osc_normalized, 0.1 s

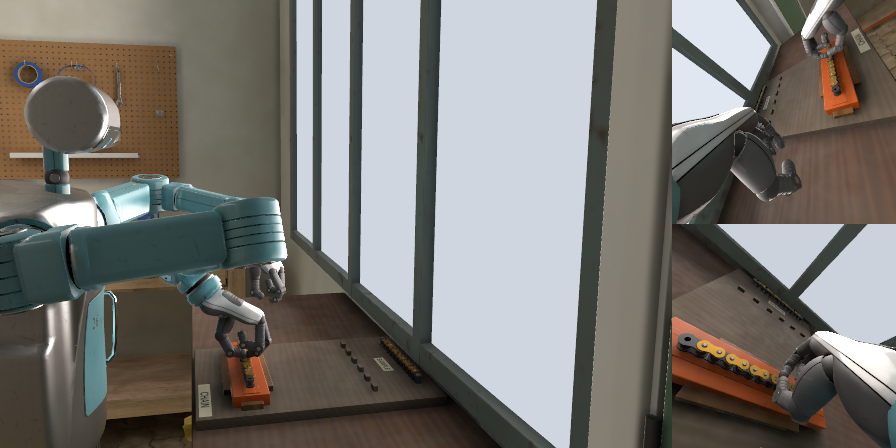R 403 -20 54, 7 -2 -100, 96 -28 7, 0, tips 17 40 106, 20 51 107, 7 44 67. L 473 240 89, 0 0 -100, -57 82 0, 11, tips 17 -28 107, 17 -66 108, 6 -43 74. Base. Camera 310 -1067 445, 24 96 -13, 97 -24 1

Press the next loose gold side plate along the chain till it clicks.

[-0.001, 0.001, -0.025, 0.000, 0.000, 0.000, 1.00, 0.000, 0.000, 0.000, 0.000, 0.000, 0.000, 0.000, 0.000, 0.007, 0.000, 0.000, 0.000, 0.000, 0.000, 0.000, 0.76, 0.000, 0.000, 0.000, 0.000, 0.000, 0.000, 0.000, 0.000, 0.000, 0.000, 0.000, 0.000]
